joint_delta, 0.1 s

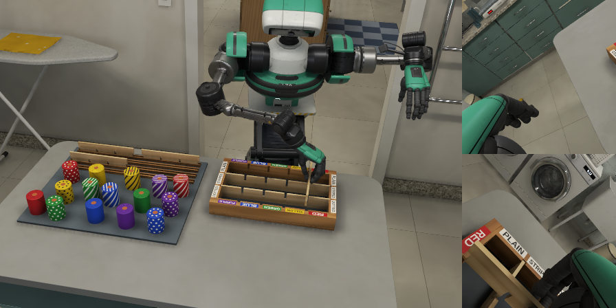R joints 91 18 -74 72 94 -67 -41, 590 47 105, 12 -2 -99, 5 100 -1, 1, tips 15 37 124, 21 54 126, 4 53 124, -12 50 121, -28 50 109. L joints 110 90 -64 119 89 -88 29, 443 363 293, 0 0 -100, -100 0 0, 96, tips 15 12 123, 21 -106 124, 4 -106 125, -13 -107 122, -28 -104 102. Torso joints 188. Base. Camera 1906 -221 1057, -83 0 -55, -1 100 2

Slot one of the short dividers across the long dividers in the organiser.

R487497512483520497467499t501517494i499488495m500498499r500498499l500501499 B500500500
